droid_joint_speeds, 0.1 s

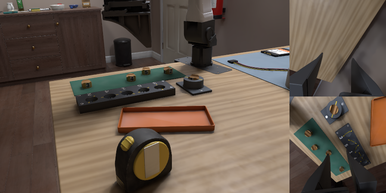R joints 9 3 102 76 90 42, 302 -230 920, -2 0 -100, 54 84 -1, 44. L joints 0 25 77 79 89 3, 395 294 911, -1 -2 -100, -5 100 -2, 75. Camera 615 268 1035, -47 -79 -40, -85 53 -4

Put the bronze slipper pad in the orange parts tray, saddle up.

[0.34, -0.48, 0.52, -0.05, 0.00, 0.99, 0.41, 0.00, 0.00, 0.00, 0.00, 0.00, 0.00, 0.00]
